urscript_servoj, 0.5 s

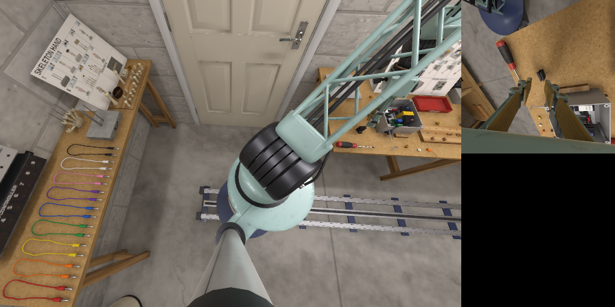R joints 97 47 114 -39 31 103, -158 -653 917, -31 13 -94, 25 -95 -21, 38. Torso joints 224. Base. Head -45 69. Camera 20 171 1627, 26 -26 -93, -71 -71 0
servoj([1.6904, 0.8151, 1.9909, -0.6828, 0.5343, 1.7926])
rq_move(200)
set_torso([0.224])
set_base([0.000, 0.000, 0.0000])
set_head([-0.7869, 1.1988])

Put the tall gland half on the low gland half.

servoj([1.8082, 0.7995, 2.0135, -0.2643, 0.3845, 1.0344])
set_base([0.000, 0.000, -0.0001])
